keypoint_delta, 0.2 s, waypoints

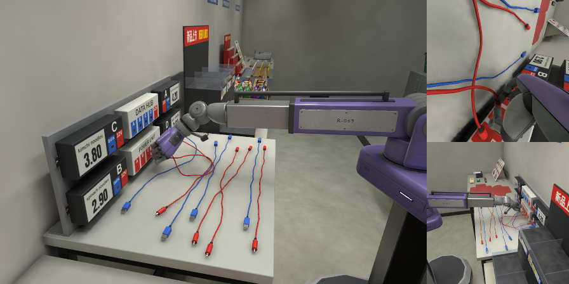R -200 457 935, -72 58 39, -25 30 -92, 0, tips 18 36 104, 19 59 104, 7 33 73, -8 29 66, -17 31 59. Base. Camera 1354, 1 39 92, 100 -2 0

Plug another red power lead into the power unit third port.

R494500502500500499500500499t501507496i501493497m500500497r500500497l500500499 B500500500
